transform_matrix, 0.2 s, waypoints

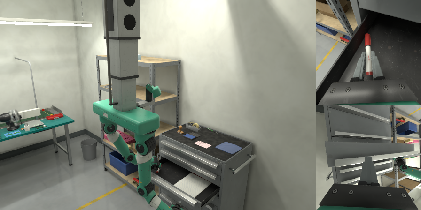R 242 -278 253, 80 48 -34, -46 87 17, 0. L 479 181 208, 59 36 -72, 52 -86 0, 16. Base. Camera -786 -1131 1390, 66 69 -30, 73 -69 1
right matrix: -0.381 -0.455 0.805 0.242 -0.020 0.874 0.485 -0.278 -0.924 0.169 -0.342 0.253; gripper: 0.000
left matrix: 0.616 0.517 0.595 0.479 0.372 -0.856 0.358 0.181 0.694 0.001 -0.720 0.208; gripper: 0.016
base: 0.000 0.000 0.000

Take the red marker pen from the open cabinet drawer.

left matrix: 0.616 0.516 0.595 0.479 0.372 -0.856 0.358 0.181 0.694 0.001 -0.720 0.212; gripper: 0.000
